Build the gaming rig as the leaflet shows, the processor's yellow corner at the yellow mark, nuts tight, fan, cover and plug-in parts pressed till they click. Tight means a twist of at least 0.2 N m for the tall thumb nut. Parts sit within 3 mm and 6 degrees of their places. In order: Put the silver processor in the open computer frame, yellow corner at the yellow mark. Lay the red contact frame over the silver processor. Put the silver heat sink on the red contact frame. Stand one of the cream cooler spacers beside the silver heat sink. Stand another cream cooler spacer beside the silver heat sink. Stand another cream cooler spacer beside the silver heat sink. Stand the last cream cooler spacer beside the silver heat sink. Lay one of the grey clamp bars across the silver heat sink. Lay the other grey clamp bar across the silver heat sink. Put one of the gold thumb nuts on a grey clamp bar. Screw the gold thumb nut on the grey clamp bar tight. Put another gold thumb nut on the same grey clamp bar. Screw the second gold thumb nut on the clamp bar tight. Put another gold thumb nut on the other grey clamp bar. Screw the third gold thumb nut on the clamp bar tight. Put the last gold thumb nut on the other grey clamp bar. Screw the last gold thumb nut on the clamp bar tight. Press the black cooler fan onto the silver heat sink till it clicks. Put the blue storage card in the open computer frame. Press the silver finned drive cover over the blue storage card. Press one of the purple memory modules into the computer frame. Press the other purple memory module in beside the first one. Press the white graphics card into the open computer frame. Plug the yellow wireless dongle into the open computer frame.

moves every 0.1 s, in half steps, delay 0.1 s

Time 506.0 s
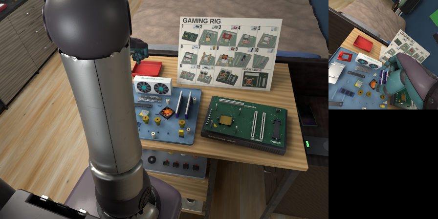C547 R462627421500600500540500591029t515517624i515577625m506543574r490540566l478539560e474534319

hold
R501500497
R501506497e504508500
R501518497e504520500
R502534496e504538500
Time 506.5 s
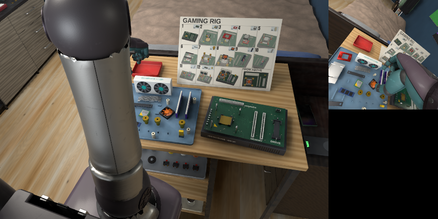C547 R462627421500600500540500591029t515517624i515577625m506543574r490540566l478539560e475534319

R502550496e501548502
R501564497e502554508
R501564497e501554506
R502558499e502554503
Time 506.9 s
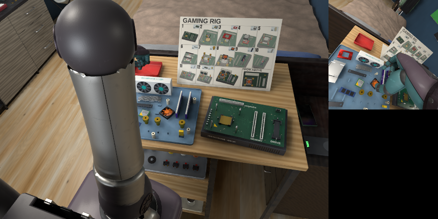C547 R463635421500600500541500591029t515517624i515577625m506543574r490540566l478539560e475541319

R501552497e500554500
R501550497e500554500
R501554497e500554500
R501552497e500554500
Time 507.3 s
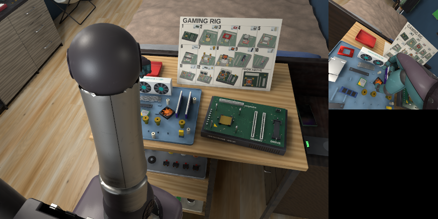C547 R463645421500600500540500591029t515517624i515577625m506543574r490540566l478539560e475550320

R502554499e500554500
R501552497e500554500
R503552498e500554500
R501548497e499554498
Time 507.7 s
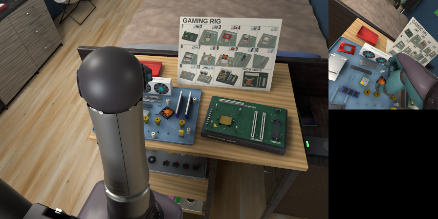C547 R463654421500600500541500591029t515517624i515577625m506543574r490540566l478539560e475559320

R502540496e498552492
R501524497e498538492
hold
hold
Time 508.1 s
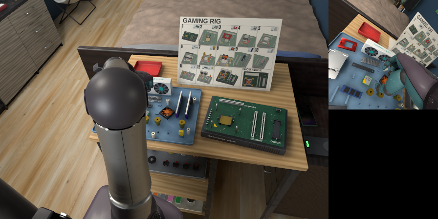C547 R463661421500600500541500591029t515517624i515577625m506543574r490540566l478539560e475568319

hold
R502504499
R500518500
R498536501
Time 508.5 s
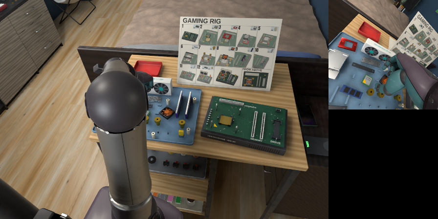C547 R463662421500600500541500591029t515517624i515577625m506543574r490540566l478539560e475568319

R498554501
R499568498
R499574498
R501578497
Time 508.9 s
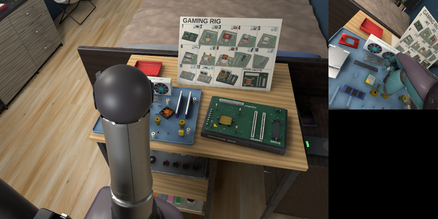C547 R462671421500600500541500591029t515517624i515577625m506543574r490540566l478539560e477569324

R501578497
R501576497
R501564497
R501550497
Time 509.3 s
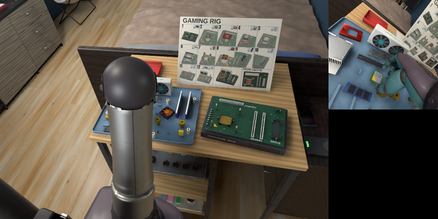C547 R462684421500600500541500591029t515517624i515577625m506543574r490540566l478539560e478572333

R501530497
hold
hold
hold
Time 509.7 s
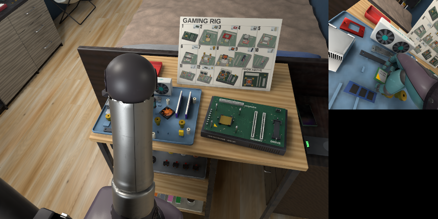C547 R462689421500600500540500591029t515517624i515577625m506543574r490540566l478539560e478574338

Rt500505500i500495500
hold
Rt500505500i500495500
Rt500504500i500495500
Rt500502500i500498500
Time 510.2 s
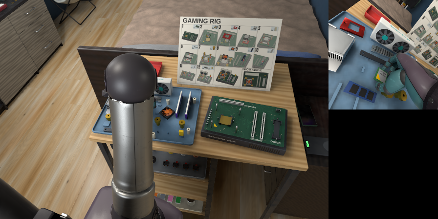C547 R462689421500600500540500591023t515520625i515573625m506543574r490540566l478539560e478574338

Rt500506499i501494499m500500498r500500498l501500499
Rt500511498i501490498m500500497r500500497l501501497
Ri501489498m500500497
Rt501512497i501488497m500500497r500500497l501500497
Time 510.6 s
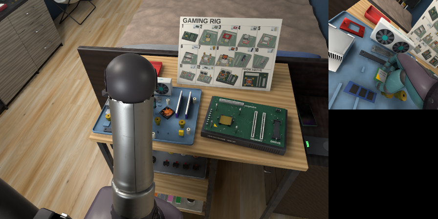C547 R462689421500600500540500591022t515521625i516572625m506543572r490540565l479539558e478574338

R501494497m500500497r500500497l501500498
R501488497m500500497l500500498
R502482499t501512498m500500497r500500497l500500498
R502480499
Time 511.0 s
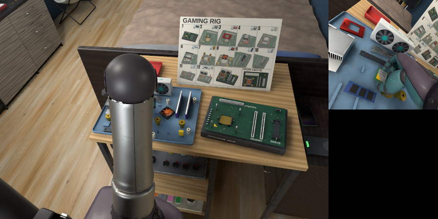C547 R462688421500600500540500591021t515521624i515571625m506543568r490540561l479540555e478574338

Rm500500497r500501497l500501498
R501490497
Ri501489498m500500497r500501498l500501498
hold
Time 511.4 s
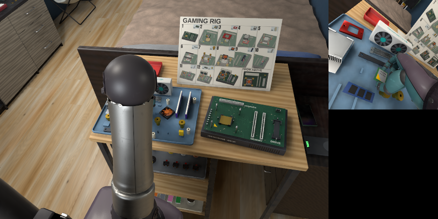C547 R462686421500600500541500591021t515521624i515571625m506543565r490541558l478541553e478573336

Rm500501498r500501498l500501499
hold
hold
hold
R501500497
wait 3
R501480497
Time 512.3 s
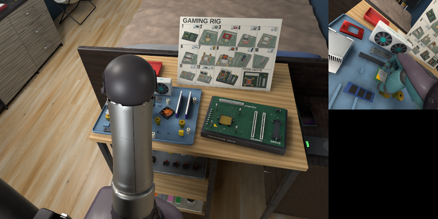C547 R462686421500600500541500591021t515522624i515572625m506544563r490542556l478542551e478573336

R507460496
R531438490
R561430481500498500500
R594436473
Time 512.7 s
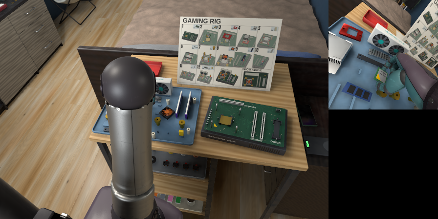C547 R463681421500600500540500591021t515522624i515572625m506544563r490542556l478542551e477571332

R611446467500496500500
R621460464
R625468463500496500500
R628474464
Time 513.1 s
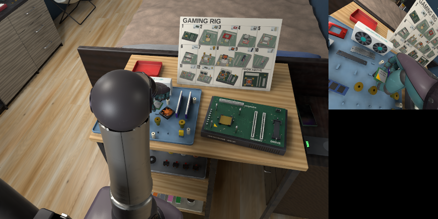C547 R480672416500600500539500592021t515522624i515572625m506544563r490542556l478542551e477568318

R630478463500496500500
R630484463e519500474
R630486463502496499500
R630490463502496499500
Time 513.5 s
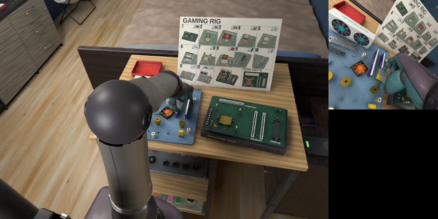C547 R501668411500600500537500593021t515522624i515572625m506544563r490542556l478542551e477568312

R630494463
R631500462500496500500
R630504463499496498500
R623514463
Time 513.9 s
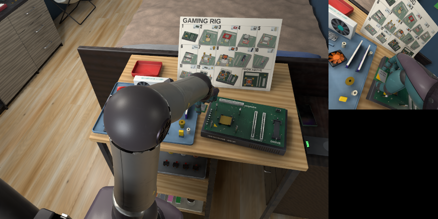C547 R523667405500600500536500593021t515522624i515572625m506544563r490542556l478542551e485569309

R607526468499496498500
R573538477
R538546489
R511536495
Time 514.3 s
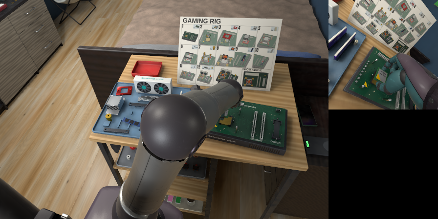C547 R542671400500600500534500594021t515522624i515572625m506544563r490542556l478542551e498573307

R499520498
hold
hold
hold
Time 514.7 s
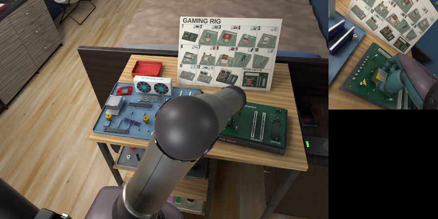C547 R543676399500600500533500594021t515522624i515572625m506544563r490542556l478542551e502574308

hold
hold
R497498499
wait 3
R499506498501500502500
R499514498
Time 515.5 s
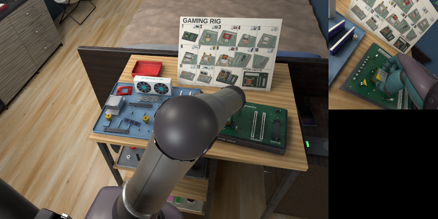C547 R543676399500600500533500594021t515522624i515572625m506544563r490542556l478542551e502574308

R499516498
R499512498
R499506498
R499506498
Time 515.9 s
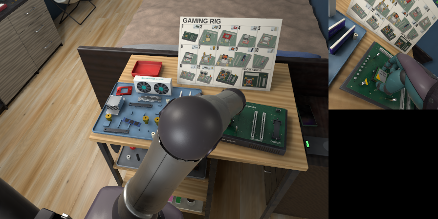C547 R543678399500600500533500594021t515522624i515572625m506544563r490542556l478542551e503575309

hold
hold
hold
Rt500509499i501491499r500501500
R499496498t500503500i500497500
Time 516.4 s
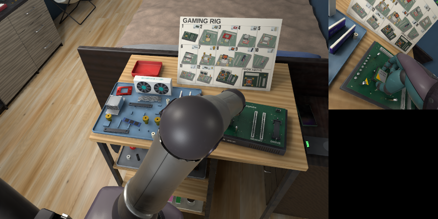C547 R543679399500600500533500594021t515522624i515572625m506544563r490542556l478542551e504575309

R499486498t500499500i500501500r500499500
R499474498t500497500i500503500r500499500
R499466498t500495500i500505500
R499466498t500494500i500505500m500499505r500499502l500499501
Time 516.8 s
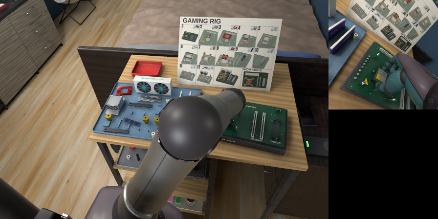C547 R543677399500600500533500594024t515520625i515574625m506544563r490542556l478542551e503574308

R501476497t500496500i500503500m500498507r500499506l501498505e493496488
Rm500499509r500499505l500499504
Rm500500506l500499503
Rm500501504r500500502l500500502
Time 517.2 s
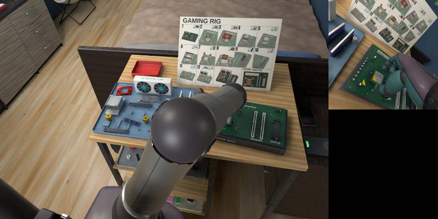C547 R543673399500600500533500594031t515515625i515578625m506543570r491540561l478540555e501573307

hold
Rt500501500r500500502l501500502
R492492502t500512500i500488500m500500501r500500503l501499503
R482478509500498500500
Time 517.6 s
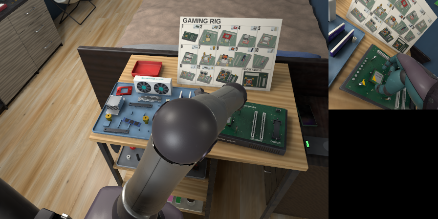C547 R543673399500600500533500594030t515515625i515578626m506544573r491540564l479540558e501574307

R457464522500496500500t500512500i500488500
R427456538502492499500t500504500
R394458553500490500500t500500499
R371464565500486500500t500506498i501493498m500500499r500500499l500501499
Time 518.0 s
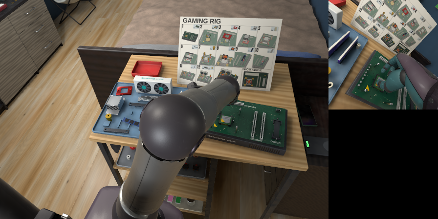C547 R535667403500600501531500595012t515527625i515565626m506543574r491540566l479539560e497572307

R358472570500486500500t500502500i500500499m500500501r499500500l500501500
R354478572500484500500i500501500
R353482573500484500500m500500501r500500501l500500501
R354486575500484500500
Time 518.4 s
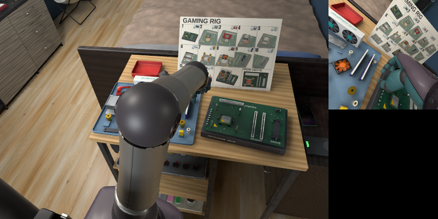C547 R512663415500600500523500597009t515529624i515563625m506543575r490540566l479540559e488570312

R352488576500484500500
R352492576501486502500
R351494574501486502500e499512564
R353496573503484501500e498516574
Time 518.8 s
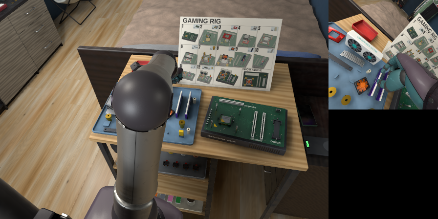C547 R487661429500600500514500599010t515529625i515564625m506543575r490540566l479539560e485570320

R353500573502484499500e495520580
R354502575502484499500
R351506574500486500500
R353510573501486502500
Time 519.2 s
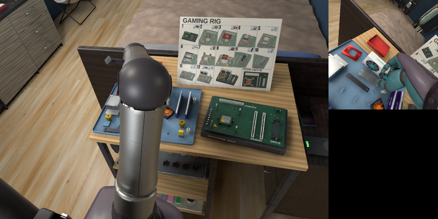C547 R462661441500600500505500600010t515529625i515564625m506543575r490540566l479539560e484573333

R358524570501486502500
R371542565503486501500
R399570550502488499500
R441600529
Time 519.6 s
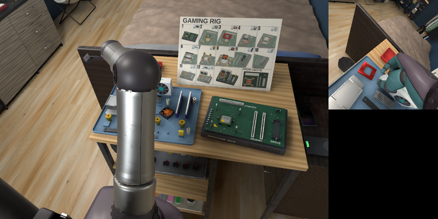C547 R439666454500600500497500600010t515529625i515564625m506543575r490540566l479539560e479580350

R477610509e477536554
R497598499501500502500e483528538
R502566496
hold
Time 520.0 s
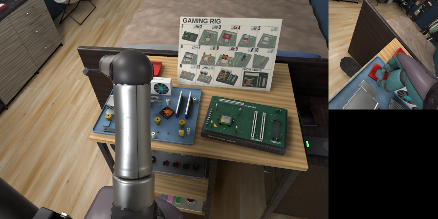C547 R434683456500600500495500600010t515529625i515564625m506543575r490540566l479539560e474586360

hold
hold
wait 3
R503498498
hold
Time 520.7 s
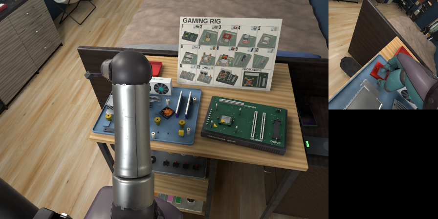C547 R434686456500600500495500600010t515529625i515564625m506543575r490540566l479539560e472587362

hold
hold
hold
R501512497
R501526497
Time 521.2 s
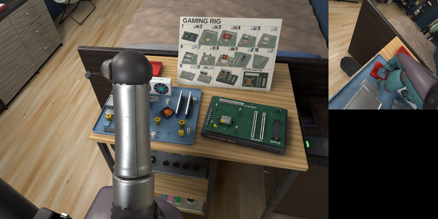C547 R434686456500600500495500600010t515529625i515564625m506543575r490540566l479539560e473587362

R501526497
R501516497
hold
hold
hold
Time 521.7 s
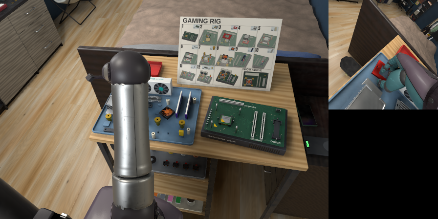C547 R434689456500600500495500600010t515529624i515564625m506543575r490540566l479539560e471588363

R500500507
R498498520i500501500
R497498530
R495498531
Rt501504499
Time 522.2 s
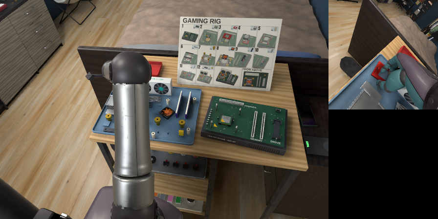C547 R433689459500600500495500600012t514527625i515564625m506543575r490540566l479539560e472590365

R499494505
R501484497t501504499
R501472495
R502466496t500501500
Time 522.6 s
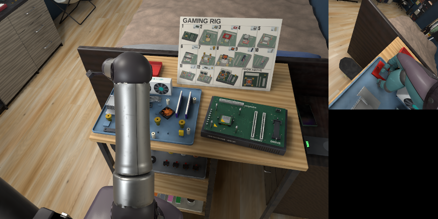C547 R433689461500600500495500600009t515530624i515564625m506543575r490540566l479539560e472591366

R501468497t500499500
R502478499
R501488497
hold
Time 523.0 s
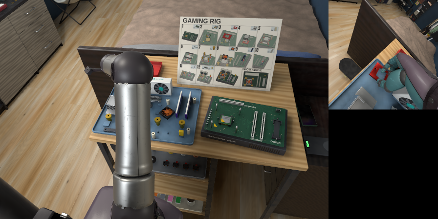C547 R433684461500600500495500600009t515530624i515564625m506543575r490540566l479539560e473589364

hold
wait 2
Rt500495501i499506501
Rt500483503i499519503
Rt499469501i499532500
